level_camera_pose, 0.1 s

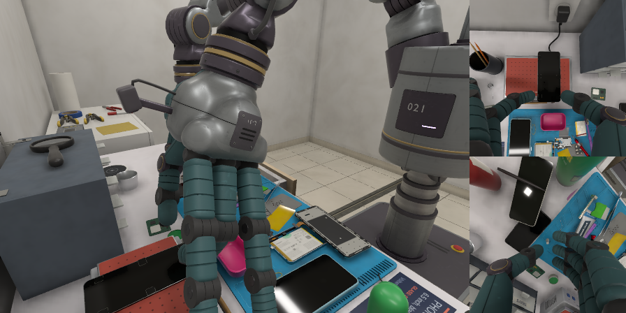R -99 300 601, 0 100 0, 95 0 -32, 21, tips 0 -25 231, 37 24 234, 0 24 234, -37 24 234. L -89 247 292, -35 92 -18, -52 -4 85, 59, tips 0 45 219, 37 -162 209, 0 -42 222, -37 -162 209. Camera 1135, -1 39 92, 100 2 0
R475575400500600500595500468021t500500500i500500500m500500500r500500500 L478562323465592482448496585059t500500500i500500500m500500500r500500500

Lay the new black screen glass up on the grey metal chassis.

R475575400500600500595500468024t500498501i500501501m500501501r500501501 Li500497497m500499500r500497497
